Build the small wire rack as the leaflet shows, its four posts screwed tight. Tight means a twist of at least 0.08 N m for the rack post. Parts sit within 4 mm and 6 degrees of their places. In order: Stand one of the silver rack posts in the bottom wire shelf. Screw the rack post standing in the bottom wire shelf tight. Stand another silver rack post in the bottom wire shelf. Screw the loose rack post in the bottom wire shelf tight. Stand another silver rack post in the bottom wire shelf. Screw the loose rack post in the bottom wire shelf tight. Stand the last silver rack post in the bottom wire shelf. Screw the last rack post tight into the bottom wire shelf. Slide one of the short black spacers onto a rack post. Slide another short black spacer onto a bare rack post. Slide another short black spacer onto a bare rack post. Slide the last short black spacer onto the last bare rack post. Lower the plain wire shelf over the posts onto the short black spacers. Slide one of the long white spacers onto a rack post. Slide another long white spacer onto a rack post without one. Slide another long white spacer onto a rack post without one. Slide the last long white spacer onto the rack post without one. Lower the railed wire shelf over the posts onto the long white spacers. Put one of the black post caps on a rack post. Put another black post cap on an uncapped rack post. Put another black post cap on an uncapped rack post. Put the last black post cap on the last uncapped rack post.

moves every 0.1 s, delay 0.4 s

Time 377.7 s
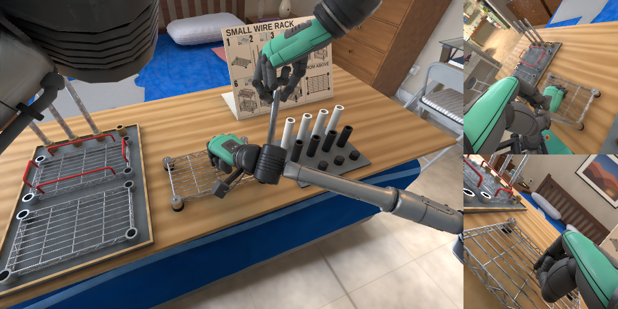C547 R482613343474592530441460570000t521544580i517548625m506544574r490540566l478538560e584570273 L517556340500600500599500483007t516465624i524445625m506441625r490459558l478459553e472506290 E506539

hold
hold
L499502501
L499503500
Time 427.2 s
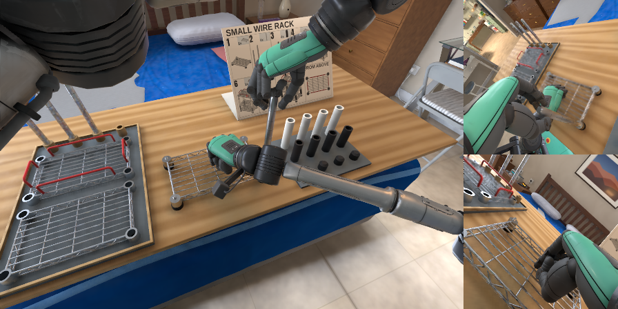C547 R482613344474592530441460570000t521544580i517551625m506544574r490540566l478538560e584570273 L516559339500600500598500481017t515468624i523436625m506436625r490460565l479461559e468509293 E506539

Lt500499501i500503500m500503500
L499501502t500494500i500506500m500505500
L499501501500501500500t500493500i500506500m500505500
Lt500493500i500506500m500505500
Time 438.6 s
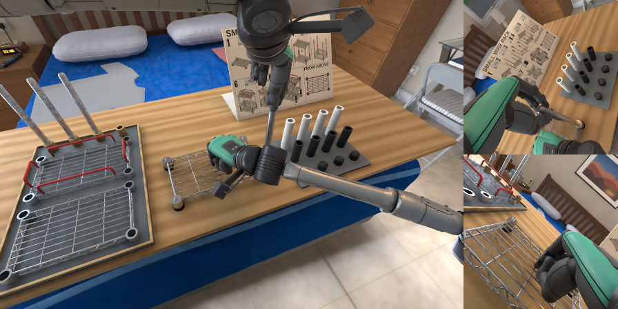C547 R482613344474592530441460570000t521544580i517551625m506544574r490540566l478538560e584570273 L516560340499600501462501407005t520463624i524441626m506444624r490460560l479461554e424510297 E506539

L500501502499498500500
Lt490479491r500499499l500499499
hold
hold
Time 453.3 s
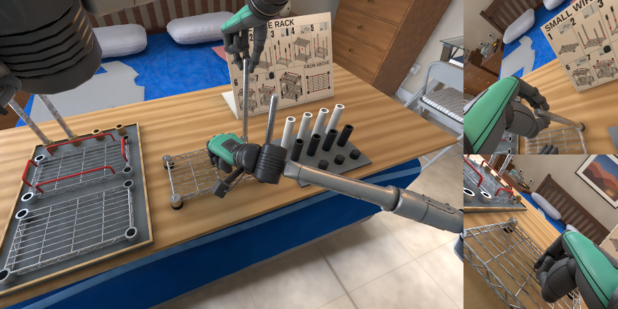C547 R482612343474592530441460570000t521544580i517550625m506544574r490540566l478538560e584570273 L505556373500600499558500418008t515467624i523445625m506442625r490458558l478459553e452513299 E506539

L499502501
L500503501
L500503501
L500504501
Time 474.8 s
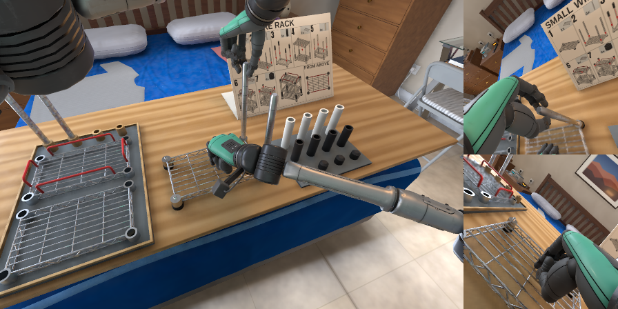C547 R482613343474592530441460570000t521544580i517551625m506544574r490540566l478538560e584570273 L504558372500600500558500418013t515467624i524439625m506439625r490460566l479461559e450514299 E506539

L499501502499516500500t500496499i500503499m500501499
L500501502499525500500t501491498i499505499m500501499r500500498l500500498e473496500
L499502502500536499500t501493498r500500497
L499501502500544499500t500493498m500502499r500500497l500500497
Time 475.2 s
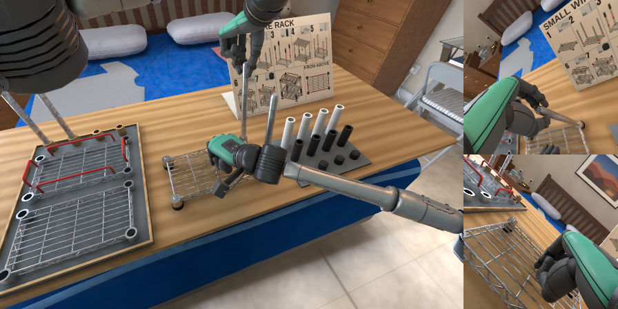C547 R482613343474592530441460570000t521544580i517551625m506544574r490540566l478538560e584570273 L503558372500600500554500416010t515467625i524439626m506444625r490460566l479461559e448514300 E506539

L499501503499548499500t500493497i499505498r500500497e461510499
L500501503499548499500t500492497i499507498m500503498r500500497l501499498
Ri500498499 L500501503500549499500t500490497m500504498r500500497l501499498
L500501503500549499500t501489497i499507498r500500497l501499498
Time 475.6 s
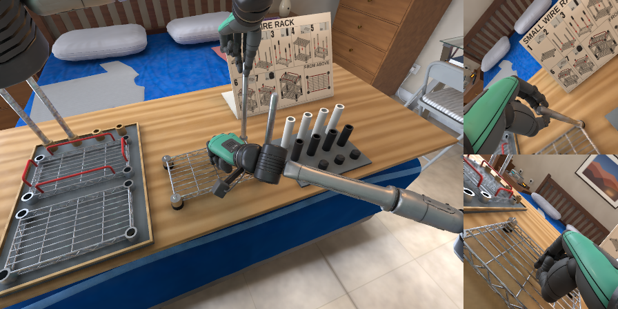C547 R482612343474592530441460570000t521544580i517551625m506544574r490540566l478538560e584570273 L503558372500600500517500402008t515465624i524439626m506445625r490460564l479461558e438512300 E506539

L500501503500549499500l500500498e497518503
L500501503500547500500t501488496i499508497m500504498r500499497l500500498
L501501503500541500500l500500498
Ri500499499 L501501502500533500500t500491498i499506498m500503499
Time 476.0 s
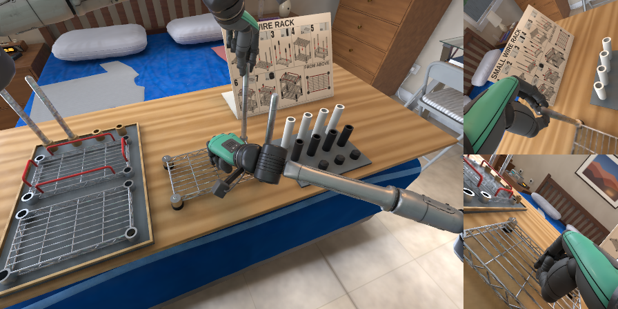C547 R482612343474592530441460570000t521544580i517551625m506544574r490540566l478538560e584570273 L503558372499600500452500413007t515465624i524440626m506446624r490460560l479460555e425518299 E506539

L500501502500518499500t500497500i499502500m500501500r500500501l500500501
L500501502500503500500t500501500i500499500m500499500
L499501501500487500500i500498500m500498500r500501501
L499501501500475501500t500502499i500498500m500497500
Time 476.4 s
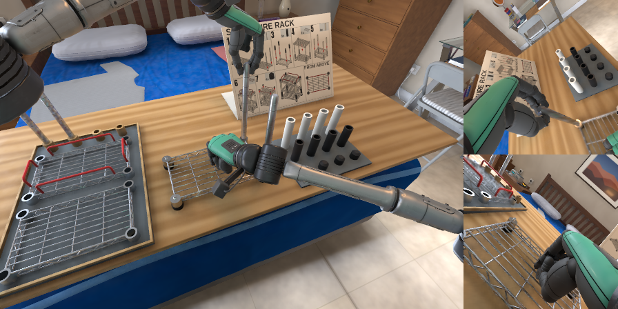C547 R482613343474592530441460570000t521544580i517550625m506544574r490540566l478538560e584570273 L504558373499600500410499456006t515464624i524440625m506446624r490459557l479460552e427525301 E506539

Ri500499499 L499501501500464501500t500502500i500497500m500497500e481486494
L499501501500457500500t500505500i500495500m500493500r500500501l500500501
Ri500500499 L499502501500453500500i500497499m500492500r500500503l501501503e496478495
L500501501500452500500i500499500r500500504l501501504
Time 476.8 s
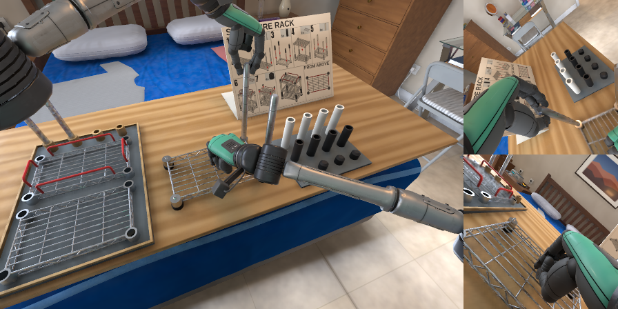C547 R482613343474592530441460570000t521544580i517550625m506544574r490540566l478538560e584570273 L504558373500600500411500455010t515466624i524438626m506444625r490460559l478460553e429526302 E506539

L501501501500451500500r500501503l500501504e520478499
L501501501500451500500r500500502l500501502
L500501502500451500500m500500501r500500502l500500502
L500501502500453501500t500499501i500502500m500501501r500499503
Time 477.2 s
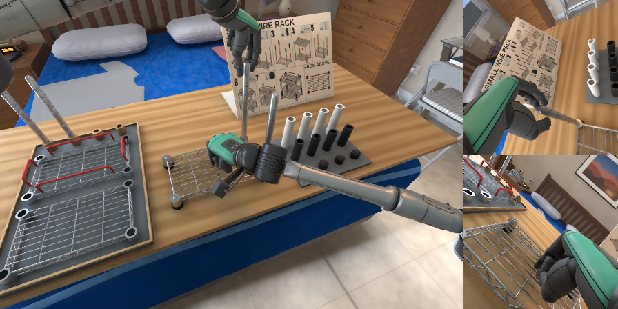C547 R482612343474592530441460570000t521544580i517550625m506544574r490540566l478538560e584570273 L503558372499600500452500412020t515471624i524434625m506436625r490460561l479460555e424519299 E506539

L500501501499459501500t500497499i499503499m500501499e542496499
L501501501499467501500t500499500i500502500m500501500
L501501501500477500500
L500503501500487500500
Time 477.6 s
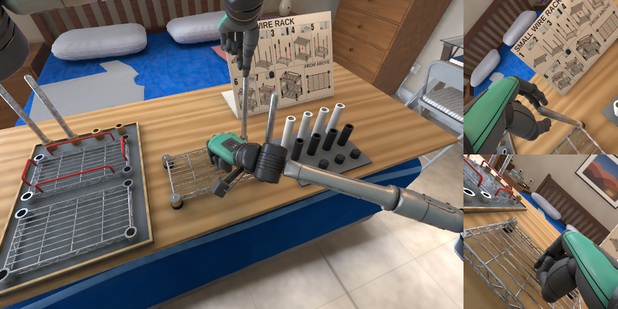C547 R482612343474592530441460570000t521544580i517551625m506544574r490540566l478538560e584570273 L503557372500600500517500402021t515471624i524434626m506435625r490461564l478461559e433512299 E506539

L499501502499495500500
L499501502
hold
L501502502500500500500
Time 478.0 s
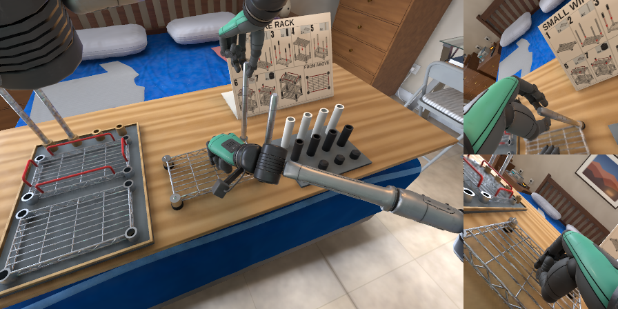C547 R481612343474592530441460570000t521544580i517551625m506544574r490540566l478538560e584570273 L503558372500600500556500417019t515470624i524437626m506436625r490460566l479461559e448512299 E506539

hold
hold
Lt500498500i500504500m500503500
L501501501500501500500t500496500i500506500m500505500
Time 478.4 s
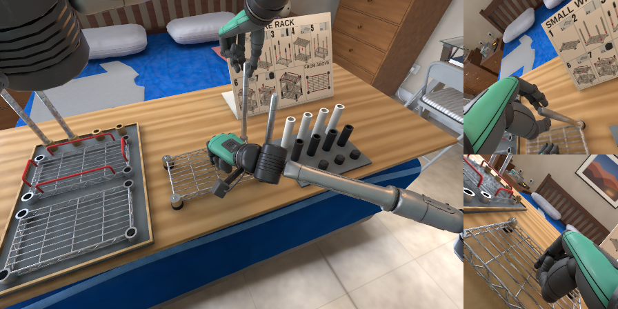C547 R482612343474592530441460570000t521544580i517551625m506544574r490540566l478538560e584570273 L503558372500600500558499418019t515470624i524437626m506436626r490460566l479461559e449513299 E506539

Lt500495500i500506500m500506500
L500501502500502500500t500496500i500505500m500506500
L500501502499504500500t501500500i499501499m500506500
L500501502499508500500t500501500i499501499m500506500
L499501502500516500500t500496499i499505499m500502499
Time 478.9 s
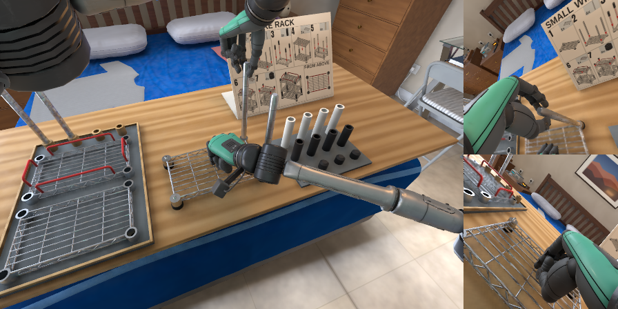C547 R482612343474592530441460570000t521544580i517551625m506544574r490540566l478538560e584570273 L504558372500600500558500418014t515469624i524440626m506438626r490460566l479461559e449513299 E506539

L499501502500525500500t500491498i499508499m500502498r500500499l500500499e472496499
L499502502499536499500t501488497i499508498m500502498r500500497l501500497
L499502502499544499500m500503498
L499502503500548499500t501489497i498508497m499504498r500500497l501499497
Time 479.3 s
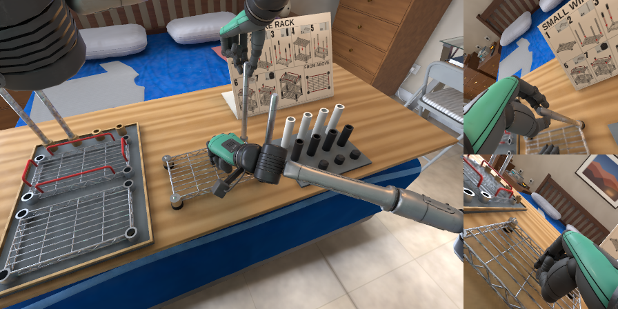C547 R482612343474592530441460570000t521544580i517551625m506544574r490540566l478538560e584570273 L504558372500600499553500415010t515468625i524441626m507444626r490460566l479461559e448512299 E506539

L499501503500548499500t501488496i498509497r500500497e467513499
L499501503500548499500t501486496i498510497m499505498l500500498
L499501503499549499500m500504498r500500497l500500498
L499501504499549500500i498510496l500500498
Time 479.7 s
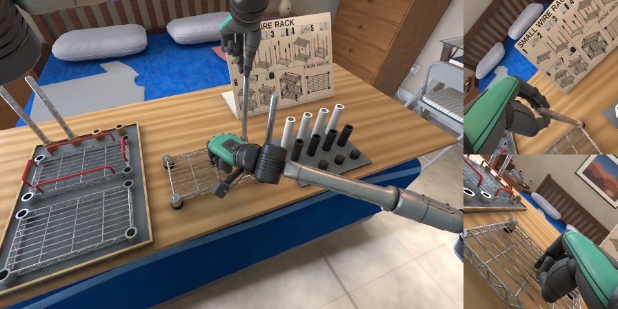C547 R482612343474592530441460570000t521544580i517551625m506544574r490540566l478538560e584570273 L504558372500600499509499400007t515466625i525442626m507445625r491460563l479461557e434513300 E506539

L500502504500548499500r499499497l500499498
L500502503500542499500
L500501503499533499500t501490497i498508498m500502499
Lt500497499i499503499m500501499r500500501e514501502
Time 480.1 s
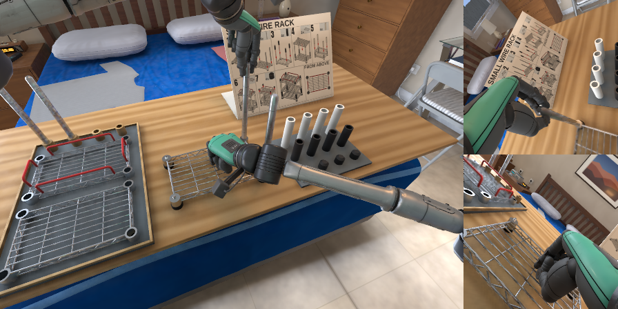C547 R482612343474592530441460570000t521544580i517551625m506544574r490540566l478538560e584570273 L504558372499600500445499417006t515465625i525442627m506446625r491460560l479460554e424519300 E506539

L500501502500502500500t500501500i500499500m500499500r501501501l500501501
L499501501500487500500t500501500
L499501501500475500500t500502500i500498500m500498500
L499502501500464500500t500502500i500498500m500497500
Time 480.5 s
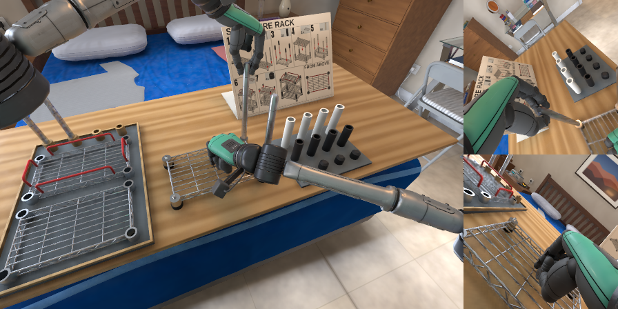C547 R482612343474592530441460570000t521544580i517551625m506544574r490540566l478538560e584570273 L504558372499600500408500461006t515465625i525442626m506446625r490459557l479459552e430526302 E506539

L499502501500457500500t500505500i500494500m500493500r500500501l501500501e487480494
L500501501500453500500i499494499m500492500r499500503l501501503
L500500501500452500500i499496499r499500504l500501504
L501501501500451500500i499499499e520479499
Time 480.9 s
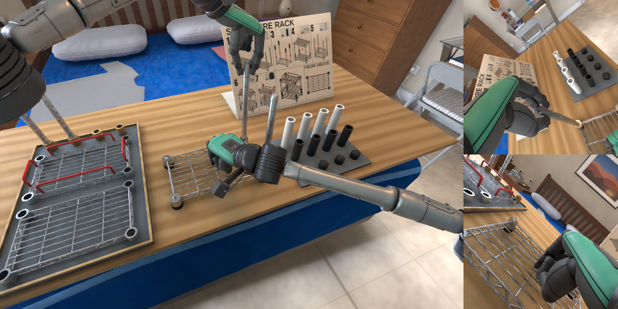C547 R482612343474592530441460570000t521544580i517551625m506544574r490540566l478538560e584570273 L504558372499600500414500450010t515467625i525440627m506444625r491460559l478460553e427525301 E506539

L501502501500451500500r500500502l500500503
L501501501499451500500r500500502
L500501501499453501500t500498499i499502500m500501500r500500503l501500502
L501501501500459501500t501494499r500499502e543497500
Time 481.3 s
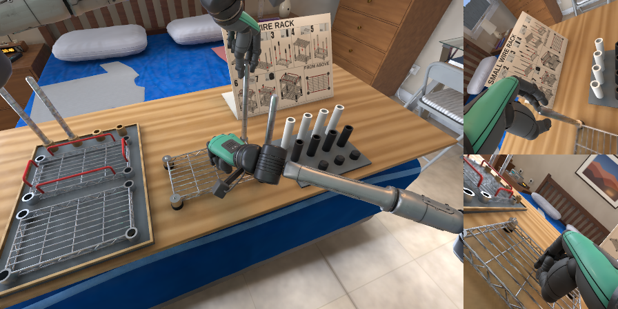C547 R482613343474592530441460570000t521544580i517551625m506544574r490540566l478538560e584570273 L503558372500600500459500409021t515472625i525434626m506436625r490460561l479461556e425517299 E506539

L501501501500467501500t500498500l500500501
L500501501499477500500t500496500m500501500
L500502502499487500500t500502500m500500501
L500502502
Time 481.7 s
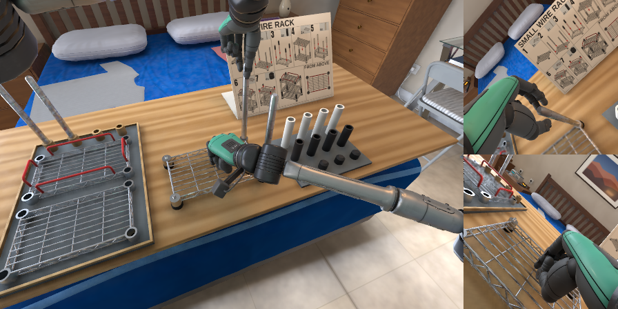C547 R482612343474592530441460570000t521544580i517551625m506544574r490540566l478538560e584570273 L504558372500600500525500403021t515472625i524435625m506435625r490460565l479461559e438512300 E506539

hold
hold
L500501501t500498500i500502500m500504499
Lt500496500i500504500m500506499
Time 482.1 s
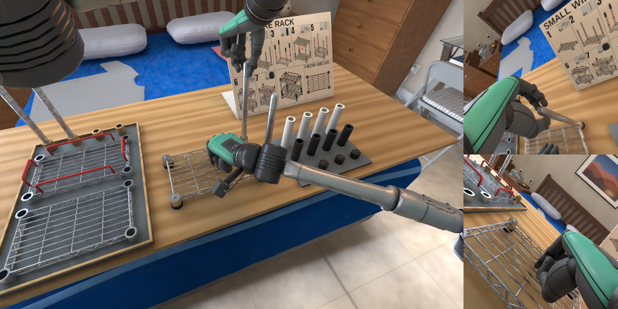C547 R481612343474592530441460570000t521544580i517551625m506544574r490540566l478538560e584570273 L504558371501600500557500418016t515468624i523436625m506436625r490460566l478461560e449512299 E506539

Lt500496500i500504500
L499501502500502500500t500496500i500505500m500505500
L499502502500504500500t500496500i501500500m500504500
L499502502499508500500t500501500i500499500m500504500
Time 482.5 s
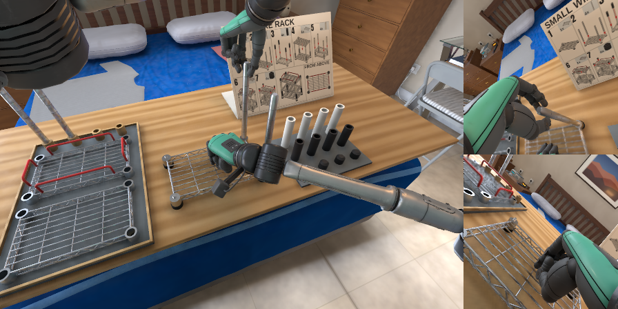C547 R482612343474592530441460570000t521544580i517551625m506544574r490540566l478538560e584570273 L504558371500600500557500418016t515469624i523437625m506438625r490460566l478461560e450512299 E506539

L499502502499516500500t500499500i500502500m501500500
L500501502500525500500t500495498i499505499m500501499l500500499e473494499
L500501502500536499500t501490497i499507498m500503498r500500497l501500497
L499501502499544499500
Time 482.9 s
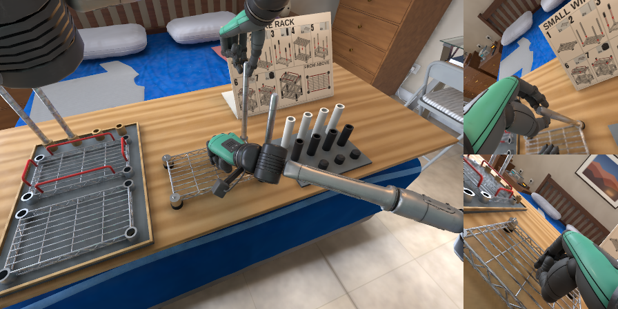C547 R482612343474592530441460570000t521544580i517551625m506544574r490540566l478538560e584570273 L504558371500600500554500416009t515466625i524439626m506444625r490460566l478461560e448512299 E506539

L499501503499548499500t500491498m500504499r500500497l501499497
L499501503500548499500t500490497i499507497m499504498r500500497l501499497e468513500
L500501503500548499500t500489496i499508497
L500501503500549499500t500488496r500500497l500500498
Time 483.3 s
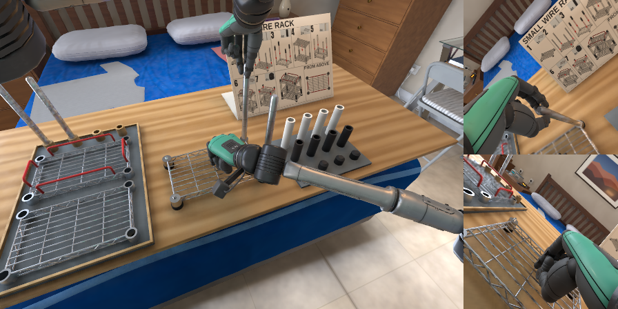C547 R482613343474592530441460570000t521544580i517551625m506544574r490540566l478538560e584570273 L504558372500600500517500401007t516465624i524440626m506445624r490459564l479461558e439511299 E506539

L500501503499549499500l500500498
L500501503500547499500i498508498r500499497l500500498
L500501503500542499500l500499498
L500501503500533500500t501492498i498507498m500502499
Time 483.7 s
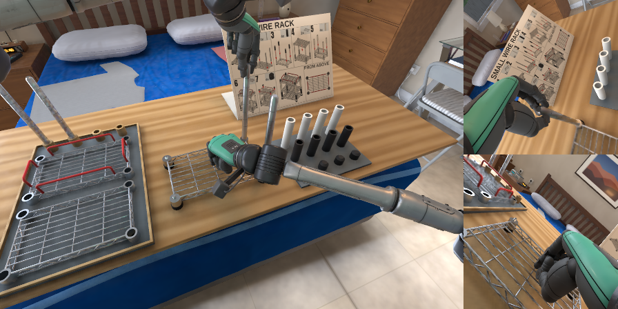C547 R482613343474592530441460570000t521544580i517551625m506544574r490540566l478538560e584570273 L504558372499600500452499412006t515464624i524440625m506446624r490460561l479460555e425516299 E506539

L500501502500518500500t500497499i500502499m500501500r500501501l500500501
Ri500498499 L500501502500502500500t500501500i501500500m500499500
L499501502500487500500i500499500m500498500e489493498
L499501501500475501500t500501500i500498500m500498500
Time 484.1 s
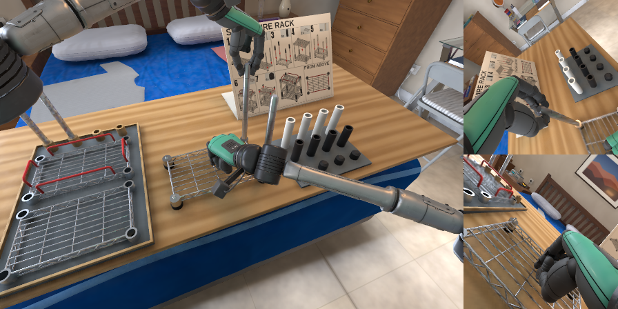C547 R482613343474592530441460570000t521544580i517551625m506544574r490540566l478538560e584570273 L504558372500600500410500456006t515464624i524440626m506446624r490459558l479460552e427525301 E506539

L499501501500464501500t500502500i500497500m500497500
L499501501500457500500t500505500i500495499m500493500r500500501l500500501
L499501500500453500500i499497500m500492501r500500502l500500503e498476495
L500501500500452500500l500500503
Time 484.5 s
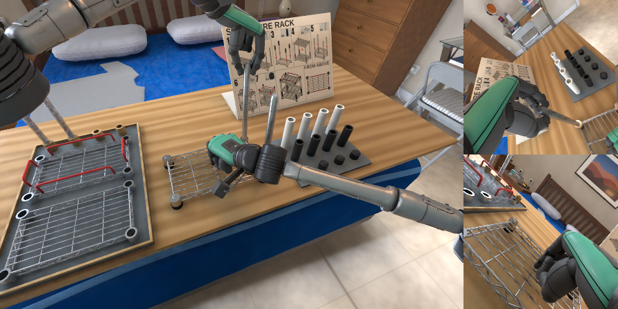C547 R482612343474592530441460570000t521544580i517551625m506544574r490540566l478538560e584570273 L504558372500600500411500455009t515466624i525439626m506445624r491460559l479460553e429525301 E506539

Ri500499499 L501501501500451500500m501497501r500500502l500500503
L501501501500451500500r500500502e529484500
L501501502500451500500l500500502
L501501502500453501500i500502499r500500504l501501503e544491500
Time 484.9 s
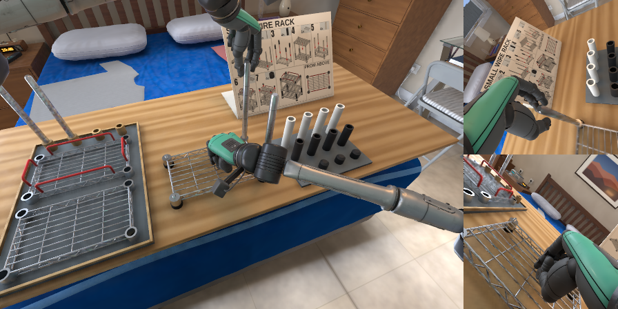C547 R482612343474592530441460570000t521544580i517551625m506544574r490540566l478538560e584570273 L503558372499600500452500412020t515471624i524434626m506437625r491460560l478460555e424518299 E506539

L501502501499459501500t500499500m500501500r500500502l500500501
L501500501499467501500i500501500r500500502l500500501
L500502501499478500500r499500501
L500502501500487500500l501501501
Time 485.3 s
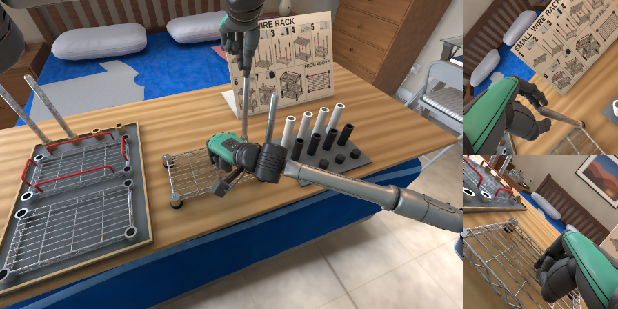C547 R482612343474592530441460570000t521544580i517551625m506544574r490540566l478538560e584570273 L504558371500600500517500402021t515471624i524434626m506435625r491460563l478460558e434511299 E506539

Lr500500501
hold
hold
Lt500496500i500506500m500505500
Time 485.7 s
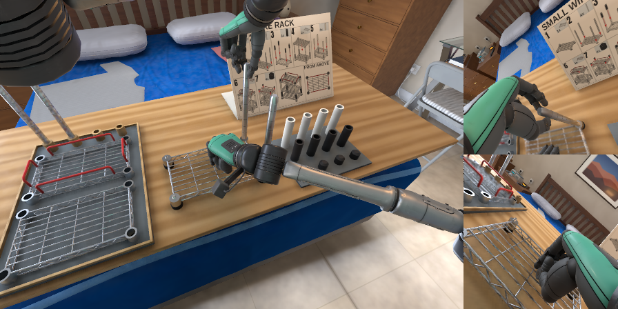C547 R481612343474592530441460570000t521544580i517551625m506544574r490540566l478538560e584570273 L504558371500600500555500417019t515470624i524436626m506436625r490460565l478460559e448511299 E506539

L501501502
L501501503499501500500t500496500i500506500m500505500
L501501502499502500500t500499500i500503500m500505500
L500501502500504500500t500501500i500501499m500505500
L500501502500507500500m500505500
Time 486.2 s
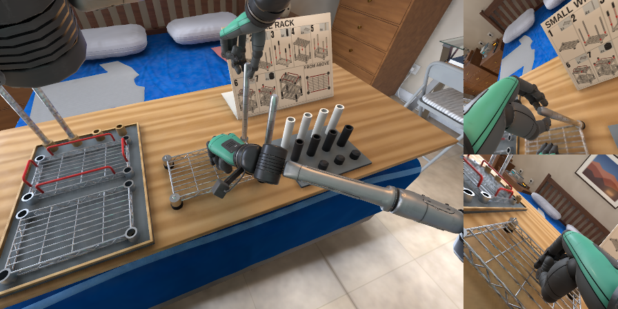C547 R482612343474592530441460570000t521544580i517551625m506544574r490540566l478538560e584570273 L504558371500600500558500418017t515469624i524437626m506437625r490460566l479461560e449511299 E506539

L499501502500516500500t500498499i499504499m500501499
L499501502500526500500t501492498i499506499m500502498r500499499l500500498e472496501
L499502502500536499500t501490497i499507498m499503497r500500497
L499501502499544499500t501491498l501500497
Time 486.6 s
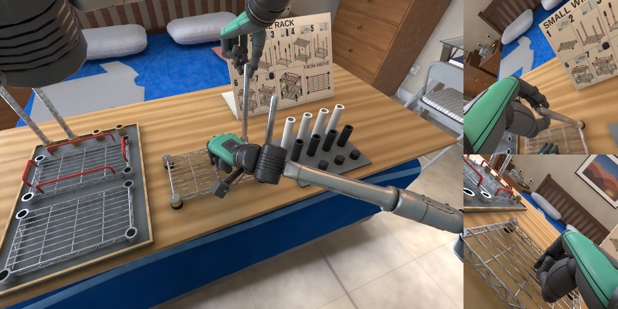C547 R482612343474592530441460570000t521544580i517551625m506544574r490540566l478538560e584570273 L504558371500600500555500417010t515468624i524441626m507444626r490460566l479461560e449511299 E506539

L499502503499548499500t501491498i498507498m500503499r500500497e460509500
L499501503499549499500t500490497i498508497r500500497l501499497
L499501503500548499500t500489497i498509497m500503499r500500497
L499501503500548499500r500500497l500500498
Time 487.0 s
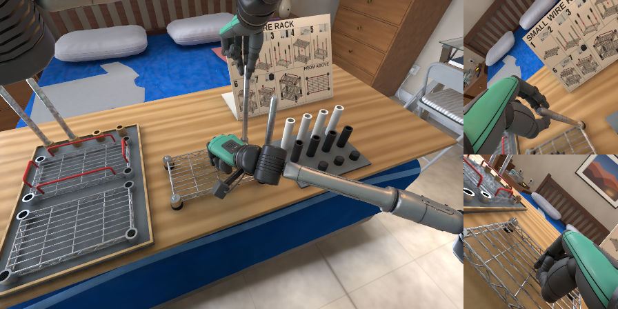C547 R482613344474592530441460570000t521544580i517550625m506544574r490540566l478538560e584570273 L504559372500600500525500403008t515467624i524442626m506446624r490460565l479461559e439511299 E506539

Ri500500499 L499501504500549499500r500500497l500500498
L499501504499548499500l500500498
L500502504499542499500i498510497r499499498l500499498e518514506
L500502503500533499500t500492497i498507497m500502499e519508505
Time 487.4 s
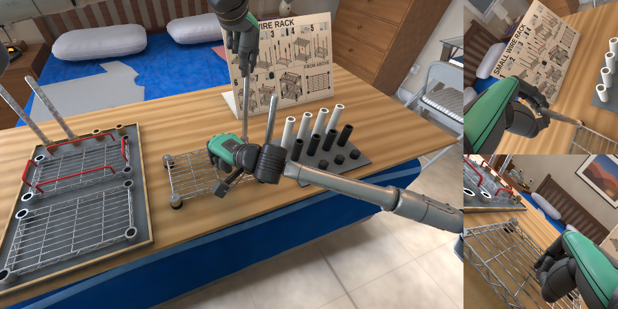C547 R481612343474592530441460570000t521544580i517550625m506544574r490540566l478538560e584570273 L504558372499600500459499409007t515466624i524442626m506447624r491460561l479460555e426516299 E506539

L499501502500517500500t500497499i499502499m500501500r500500501l500500501
L499502502499502500500t500501500i500499500m500499500
L499501502499487500500t500501500i500499500m500498500
L499501501499475500500t500502500i500498500m500498500
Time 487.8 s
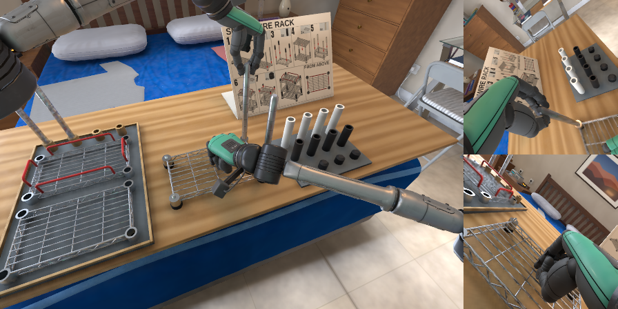C547 R481612343474592530441460570000t521544580i517551625m506544574r490540566l478538560e584570273 L504558372500600500413500452006t515466624i524442626m506447624r490460558l479460553e427524301 E506539

L499501501500464500500t500502500i500498500m500497500
L500501501500456500500t500505500i500494500m500492500r500500501l500500501
L500502500500453500500t500504500m500491500r500500503l501501502e499475495
L500501500500452500500t500502500i500497499r500500504l501502503
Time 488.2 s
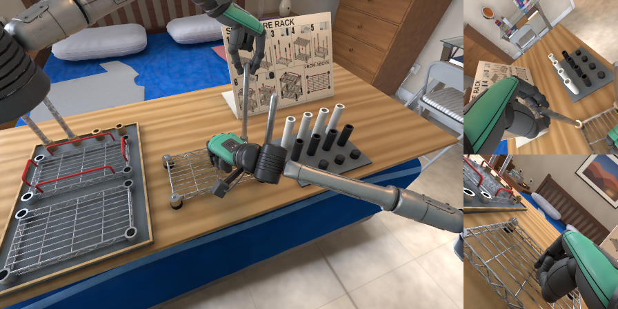C547 R481612343474592530441460570000t521544580i517551625m506544574r490540566l478538560e584570273 L504558372500600500409500459009t515467624i524440626m506445624r491460559l479460554e429524301 E506539

L500501501500452500500r500500504
L501502501500451500500m500499501r499499503l500500502e531482500
L501501502499451501500r500500502
L501500502499453501500t500498500i499502500m500501500r500500502l500499503
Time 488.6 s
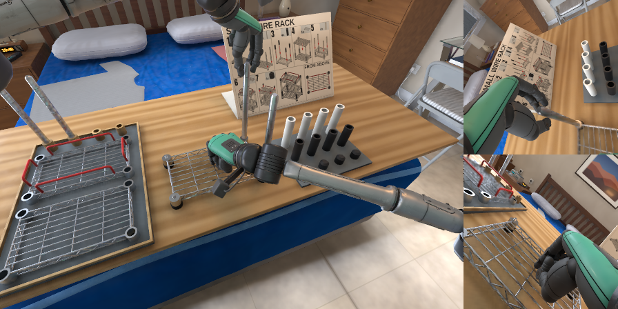C547 R482612343474592530441460570000t521544580i517551625m506544574r490540566l478538560e584570273 L504558372500600500445500417020t515472624i524435626m506438624r491460560l479461555e424517299 E506539

L501502501499459501500t500496499i499501500r500500501l500499502
L501502501500466500500t500499500
L500502501500477500500t500498500m500501500
Ri501498499 L500502501499487500500t501494499i500503500m500504499r500500498l500500498
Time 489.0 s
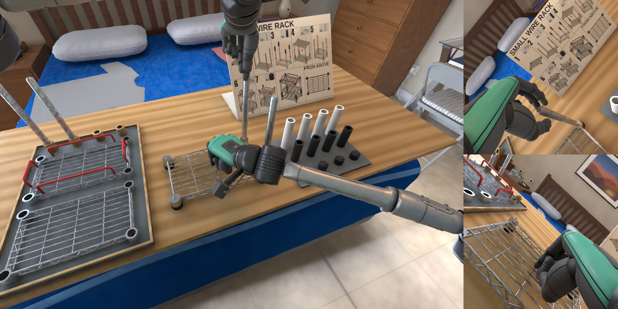C547 R482613344474592530441460570000t521544580i517551625m506544574r490540566l478538560e584570273 L504559372500600500509500400022t515472624i524434625m506434625r490460565l479462558e435511299 E506539

L500501501499495501500t501489497i500505499m500506498r500500497
Lt500502501i500500501m500499501r500500501l500500501
Ri500498499 L500501502500500500500t499505501
Lt500507501
